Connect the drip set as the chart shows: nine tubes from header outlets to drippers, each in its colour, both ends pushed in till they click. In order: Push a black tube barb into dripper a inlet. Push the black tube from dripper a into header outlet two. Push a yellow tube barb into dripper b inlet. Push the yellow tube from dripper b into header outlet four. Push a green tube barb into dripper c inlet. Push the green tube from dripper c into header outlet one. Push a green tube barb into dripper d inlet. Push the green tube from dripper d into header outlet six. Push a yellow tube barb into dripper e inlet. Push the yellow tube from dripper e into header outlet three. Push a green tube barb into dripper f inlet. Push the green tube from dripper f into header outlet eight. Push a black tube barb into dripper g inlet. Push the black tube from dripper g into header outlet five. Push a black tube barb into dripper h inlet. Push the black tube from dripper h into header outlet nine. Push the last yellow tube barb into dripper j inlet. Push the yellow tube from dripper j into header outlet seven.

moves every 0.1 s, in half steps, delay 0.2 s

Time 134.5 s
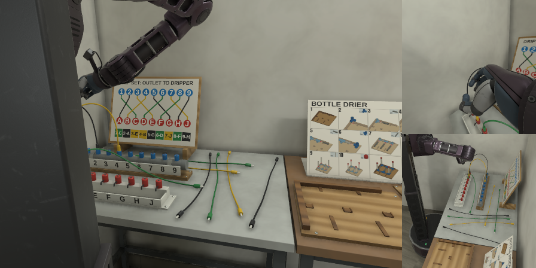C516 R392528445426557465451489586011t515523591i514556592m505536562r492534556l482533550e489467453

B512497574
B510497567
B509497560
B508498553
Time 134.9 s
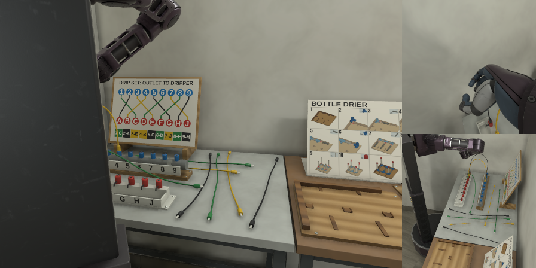C516 R374528441435557450434489574011t515523591i514556592m505536562r492534556l482533550e467467469

B507498546
B506498537
B505498528
B503499518
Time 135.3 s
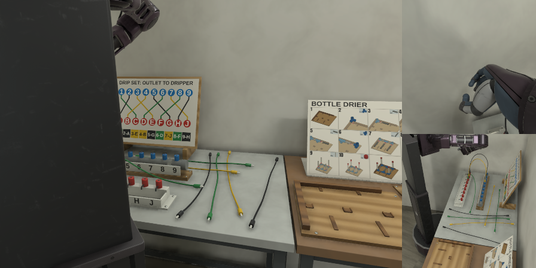C516 R364528436441557443425489565011t515523591i514556592m505536562r492534556l482533550e451467476

B501500509
hold
hold
hold
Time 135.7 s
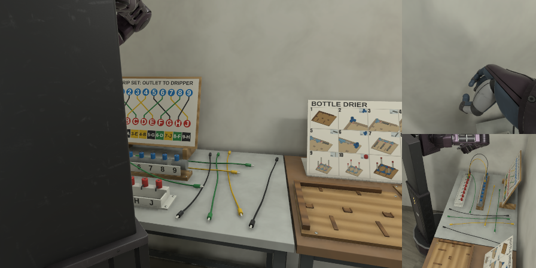C516 R362528435443557441424489564011t515523591i514556592m505536562r492534556l482533550e447467478

hold
hold
R498500494
R495498486498496502500
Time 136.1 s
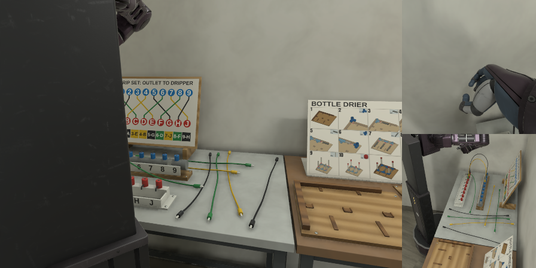C516 R362528435443557441424489564011t515523591i514556592m505536562r492534556l482533550e447467478

R494494474494492504500
R492490462492488506500
R489486449489484511500e502534498
R486482439487480513500e504546496
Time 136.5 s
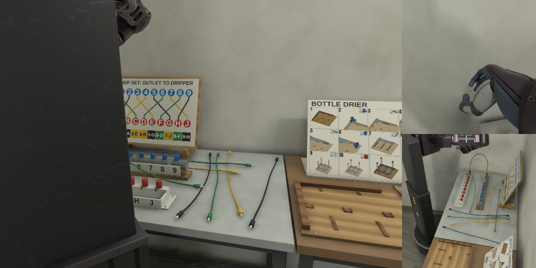C516 R361526429445552435420489559011t515523591i514556592m505536562r492534556l482533550e447469478

R488476433485478515500e506552494
R489470425483476519500e503560490
R491466422483474521500e505568486
R495464424483474523500e509574481
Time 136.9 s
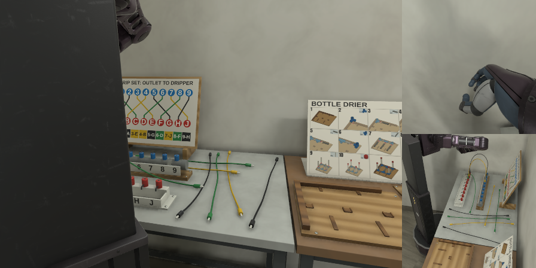C516 R359521414451538422413485547011t515523591i514556592m505536562r492534556l482533550e447479476

R498460430485476523500e515580475
R500460438487478525500e518584469
R503464448491482525500e522586463
R504470462495488524500e527588454
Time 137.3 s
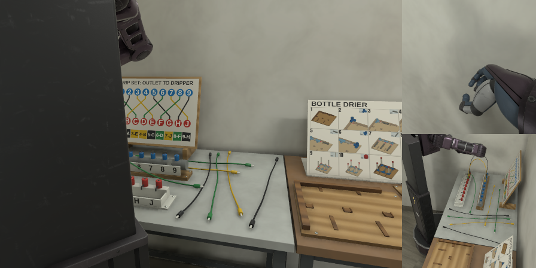C516 R359512401460523411410474534011t515523591i514556592m505536562r492534556l482533550e448494472

R502478474499494522500e533590446
R499490490505502516500e538588440
R498504506509508509500e542582431
R497520524512516503500
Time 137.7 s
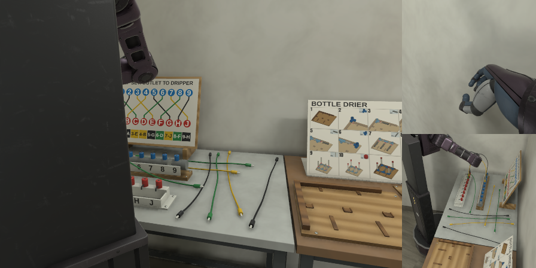C516 R360508397461518410413462530011t515523591i514556592m505536562r492534556l482533550e455512461

R499540542514524495500e553566421
R502560560515534485500e559562410
R513582575517540475500e564552404
R527600588518544465500e566538404
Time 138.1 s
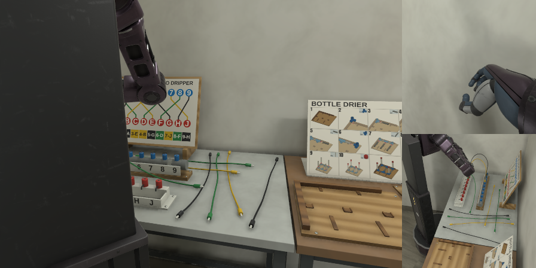C516 R360516406448528419417462540011t515523591i514556592m505536562r492534556l482533550e465526445

R550616597515548455500e568528402
R574630604513552445500e570518400
R602634602512556439500e568506402
R632634598510556435500e566496404
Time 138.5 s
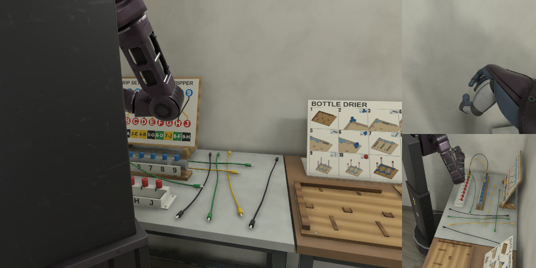C516 R372544430438558447428484567011t515523591i514556592m505536562r492534556l482533550e480532426

R660628588508556431500e564486408
R685618575508556427500e561478412
R700598560508554427500e555470418
R713578547508552429500e552466425
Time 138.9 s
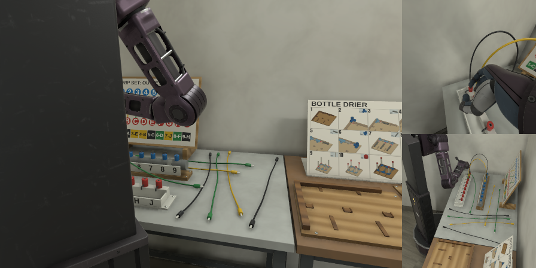C516 R403568446454583469453506588011t515523591i514556592m505536562r492534556l482533550e494529408

R714552533508550431500
R708530519508546435500
R697510508508542439500
R676494501509536443500
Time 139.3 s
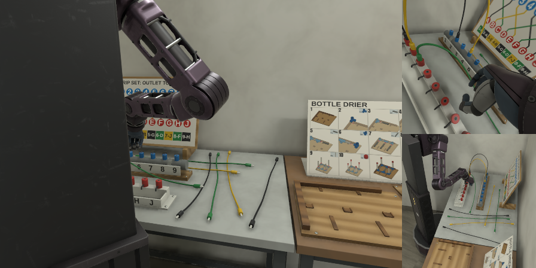C516 R449580454490598484493515599011t515523591i514556592m505536562r492534556l482533550e504520393

R656480496509532449500e526462466
R632474496507526457500
R606474494506520466500
R578476495506516472500
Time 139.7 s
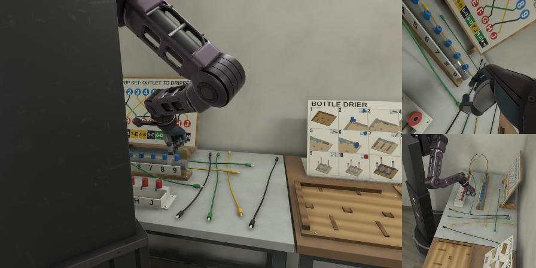C516 R484577454522597488521507598011t515523591i514556592m505536562r492534556l482533550e510512385

R552480495505510480500e507486492
R526488498501506488500e506492500
R508496500e502498502
Re500500502
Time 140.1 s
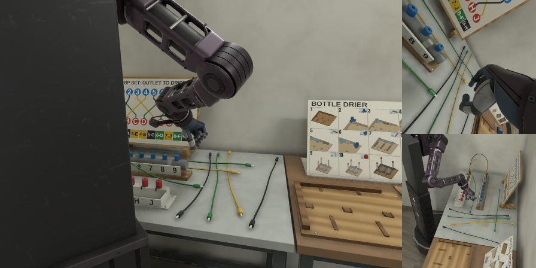C516 R498573453535593489530500596011t515523591i514556592m505536562r492534556l482533550e512508383

hold
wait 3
R494500502
R492500502
hold
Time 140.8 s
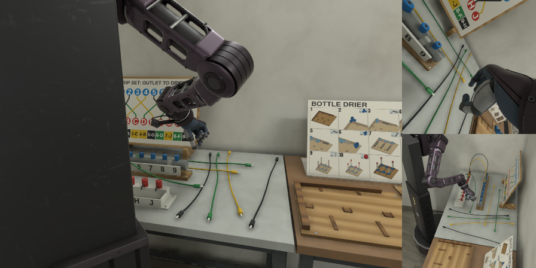C516 R498573453535593489530500595011t515523591i514556592m505536562r492534556l482533550e512509383

hold
hold
R498532502
R498566502502500498500
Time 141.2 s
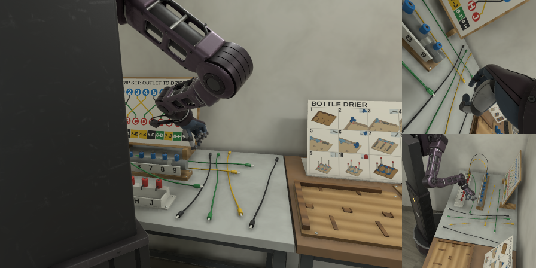C516 R498573453535593489530500595011t515523591i514556592m505536562r492534556l482533550e512509383

R498584502
R496582500e473534510
R496574500
R498562500
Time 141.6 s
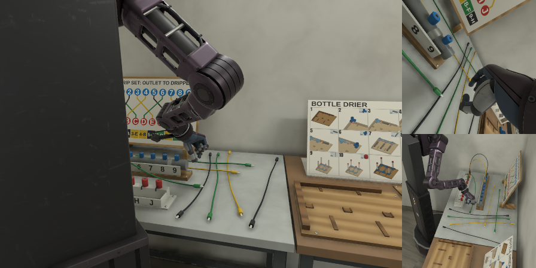C516 R498588453536593489530500595011t515523591i514556592m505536562r492534556l482533550e506516384

R498542500
R498524500
R498510500
R498506500
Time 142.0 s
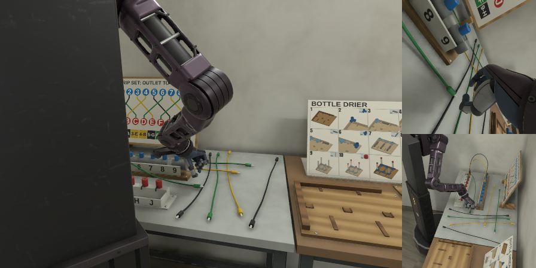C516 R498598454536593489530499595011t515523591i514556592m505536562r492534556l482533550e502521385

hold
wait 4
R500498500
hold
hold
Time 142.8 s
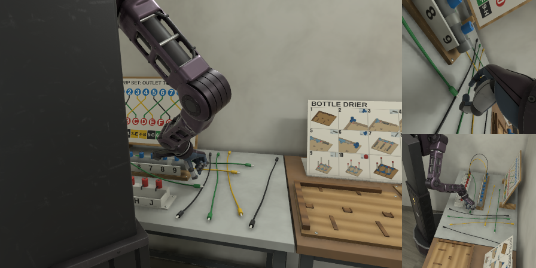C516 R498599453536593489530499595011t515523591i514556592m505536562r492534556l482533550e502521385

hold
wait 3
R492528500
R486554499500498502500
R488552499
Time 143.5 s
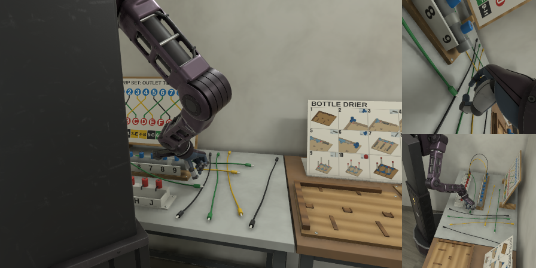C516 R498601453536593489530499596011t515523591i514556592m505536562r492534556l482533550e501522386

R494534500
R498518500
R498510500
hold
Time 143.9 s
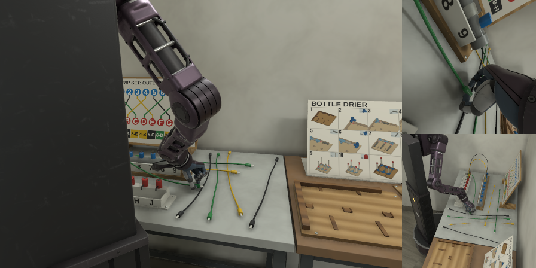C516 R497609453535593490529500596011t515523591i514556592m505536562r492534556l482533550e496526387

hold
Rt500505500i501495500
hold
hold
Ri500496500
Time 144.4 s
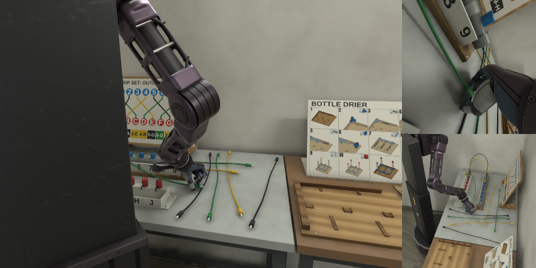C516 R497609453535593490529500596006t514526591i515553591m505536562r492534556l482533550e496526387

Ri500496501
Rt500499499i500499499
Rt501504497i501495497m500500498r500500498l500500498
Rt501510494i502491494m500500497
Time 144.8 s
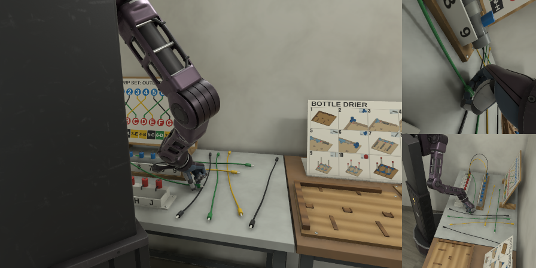C516 R497609454535593490529500596004t514527591i515550592m505536562r492534556l482533550e496526387

Rt501509496r500500497l501500498
Rt500505498i501494498m500500497l501500498
Rt501504500i501495499r500500498
Rm500500497r500500498l500500498
